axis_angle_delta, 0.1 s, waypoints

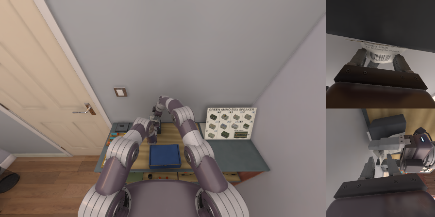R 635 71 177, 17 34 -93, -98 0 -18, 36. L 652 82 143, 100 0 -4, 0 100 0, 70. Base. Camera 27 1 864, 71 0 -70, 0 -100 0

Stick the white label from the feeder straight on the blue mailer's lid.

right position: 0.1 0.4 -0.7; rotation: 0.67 -0.71 -0.23 0.2
left position: -0.1 0.1 0.0; rotation: 0.09 0.99 0.07 0.6
base: 0.0 0.0 0.0
